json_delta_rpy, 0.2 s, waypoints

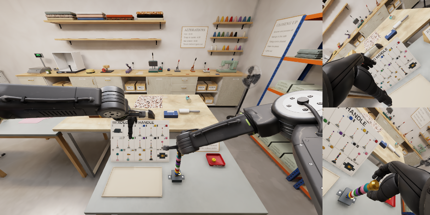R 507 -102 251, -2 0 -100, 99 -13 -2, 31, tips 13 17 105, 21 61 106, 5 61 106, -8 35 48, -18 34 45. L 502 113 424, 0 0 -100, -100 0 0, 81, tips 13 10 103, 18 -89 104, 3 -90 105, -11 -90 102, -24 -88 86. Base. Camera 144 -1 736, 86 -2 -51, -2 -100 0

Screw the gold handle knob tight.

{"right": {"position": {"x": 0.7, "y": -3.3, "z": 0.8}, "rotation": {"roll": 0.3, "pitch": -0.6, "yaw": 35.0}, "grip": 0.41, "thumb": {"thumb_x": 0.0, "thumb_y": -0.9, "thumb_z": 0.0}, "index": {"index_x": -1.0, "index_y": 0.4, "index_z": 0.0}, "middle": {"middle_x": 0.0, "middle_y": 0.5, "middle_z": 0.0}, "ring": {"ring_x": 0.0, "ring_y": -0.9, "ring_z": 3.8}, "little": {"little_x": 0.5, "little_y": -0.4, "little_z": 3.4}}, "left": {"position": {"x": 0.3, "y": -0.8, "z": -0.2}, "rotation": {"roll": 0.1, "pitch": 0.0, "yaw": 0.1}}, "base": {"forward": 0.2, "left": 0.0, "turn_left": 0.0}}
